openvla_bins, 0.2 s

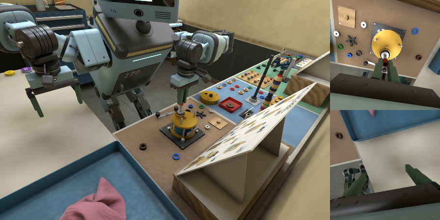R -342 -14 587, -6 79 61, -75 36 -55, 110. L 70 -38 742, -6 79 61, -75 36 -55, 15. Base. Camera 577, 6 -79 -61

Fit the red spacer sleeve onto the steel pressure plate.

128 128 128 128 128 128 255 128 131 130 128 128 128 18 128 128 128
